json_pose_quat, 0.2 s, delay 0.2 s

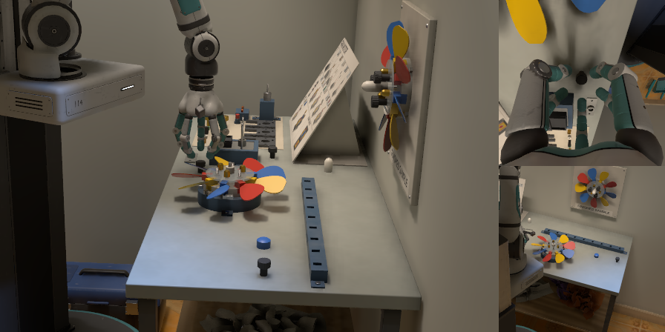R 302 240 60, 0 0 -100, -90 44 0, 54, tips 0 -38 147, 32 -10 147, 20 27 147, -20 27 147, -32 -10 147. Camera 1183 -1358 614, -40 86 -31, 90 43 3
{"arm": {"position": [0.302, 0.240, 0.060], "rotation": [0.000, -0.528, 0.849, -0.001], "gripper": 0.054, "thumb": [0.000, -0.038, 0.147], "index": [0.032, -0.010, 0.147], "middle": [0.020, 0.027, 0.147], "ring": [-0.020, 0.027, 0.147], "little": [-0.032, -0.010, 0.147]}}

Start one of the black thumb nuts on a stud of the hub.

{"arm": {"position": [0.302, 0.240, 0.052], "gripper": 0.039, "thumb": [0.000, -0.029, 0.147], "index": [0.025, -0.008, 0.147], "middle": [0.015, 0.021, 0.147], "ring": [-0.016, 0.021, 0.147], "little": [-0.025, -0.008, 0.147]}}
